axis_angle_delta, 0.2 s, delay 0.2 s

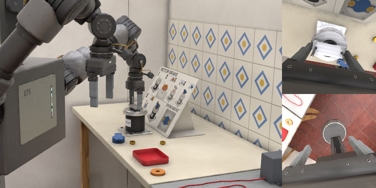R 314 44 336, 0 0 -100, 0 -100 0, 110. L 172 828 132, 0 0 -100, 61 -79 0, 94. Camera 785 -1153 621, -28 94 -21, 96 29 1

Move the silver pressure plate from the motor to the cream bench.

right position: 0.0 -0.1 0.0
left position: 0.0 -0.1 0.6; rotation: 0.90 -0.29 -0.32 0.1; gripper: 8.1
